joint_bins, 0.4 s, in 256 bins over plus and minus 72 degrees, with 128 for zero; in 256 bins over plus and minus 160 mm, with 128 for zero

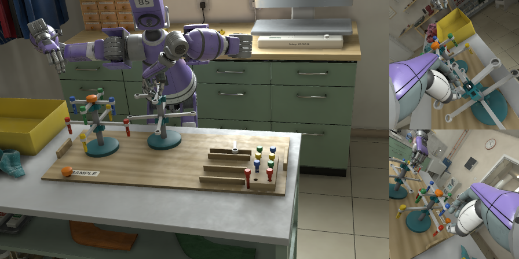R joints 150 111 -78 123 122 -72 -15, 347 -351 304, 31 21 -93, 76 53 37, 22, tips 15 29 124, 24 66 126, 6 65 126, -10 40 66. L joints 134 42 -83 97 124 -75 -35, 468 61 242, -2 1 -100, 4 100 1, 7, tips 15 -34 125, 24 -57 125, 7 -55 125, -10 -43 56. Torso joints 382. Base. Camera 2021 410 934, -87 -12 -48, -9 99 -9

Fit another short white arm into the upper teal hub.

128 128 128 128 128 128 128 58 128 128 128 128 128 128 128 128 128 128 128 128 128 128 128 128 128 127 128 33 128 134 128 128 125 128 128 123 129 128 128 128 128 128 128 128
